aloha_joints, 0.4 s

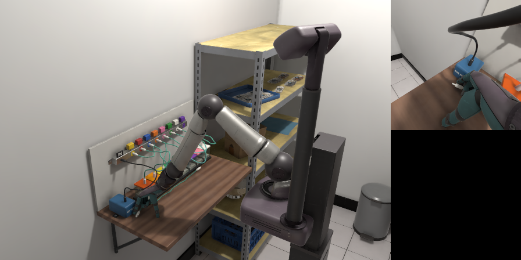R joints -14 54 -1 99 -65 -24 70, 565 224 879, -12 32 -94, 93 37 0, 65, tips 15 -8 124, 15 100 126, 7 44 74, -10 40 66, -21 39 60. Torso joints 760. Base. Camera -328 1153 1854, 51 -76 -41, -83 -56 0
[-0.249, 0.939, -0.020, 1.735, -1.143, -0.415, 1.222, 0.68, 0.015, -0.008, 0.124, 0.015, 0.100, 0.126, 0.007, 0.044, 0.074, -0.010, 0.040, 0.066, -0.021, 0.039, 0.060, 0.760, 0.000, 0.000, 0.000]

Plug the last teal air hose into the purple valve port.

[-0.254, 0.953, -0.025, 1.730, -1.121, -0.421, 1.202, 0.68, 0.015, -0.008, 0.124, 0.015, 0.102, 0.126, 0.007, 0.044, 0.074, -0.010, 0.040, 0.066, -0.021, 0.039, 0.059, 0.760, 0.000, 0.000, 0.000]
